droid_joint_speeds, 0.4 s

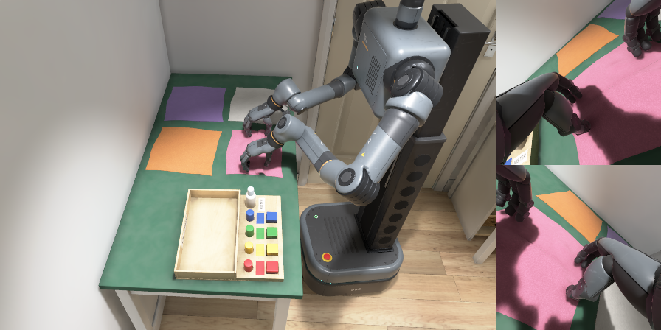R joints -11 16 -34 117 -17 -71 45, 453 -140 26, 0 1 -100, 99 -13 0, 51, tips 17 13 124, 27 80 125, 6 80 125, -16 81 121. L joints 38 44 -80 113 6 -69 85, 476 30 26, 1 0 -100, -99 14 -1, 50, tips 16 -13 124, 27 -80 125, 6 -80 125, -16 -81 121. Torso joints 709. Base. Camera 602 1020 1051, -6 -69 -72, -100 9 0

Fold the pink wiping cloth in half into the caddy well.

[-0.02, 0.00, -0.01, -0.05, -0.02, 0.06, 0.02, 0.41, -0.001, -0.006, 0.000, 0.000, 0.003, 0.000, 0.000, 0.004, 0.000, 0.000, 0.006, 0.000, -0.02, -0.02, -0.01, -0.06, -0.03, 0.04, 0.01, 0.42, 0.000, 0.003, 0.000, 0.001, -0.003, 0.000, 0.000, -0.006, 0.000, 0.000, -0.005, 0.000, 0.000, 0.000, 0.000, 0.000]
